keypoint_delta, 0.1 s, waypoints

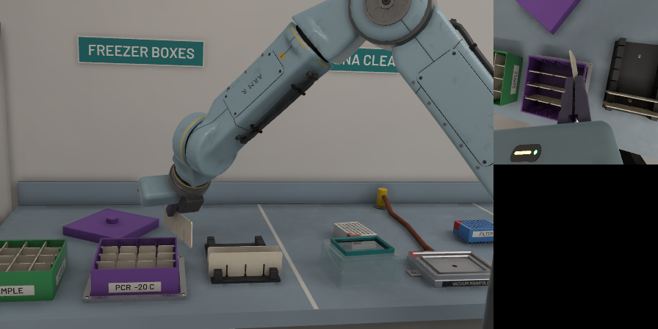R -116 298 909, -32 74 59, 88 0 47, 1. Camera 419, 1 23 97, 100 -4 0

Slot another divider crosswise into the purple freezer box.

R474502488526497517520497508
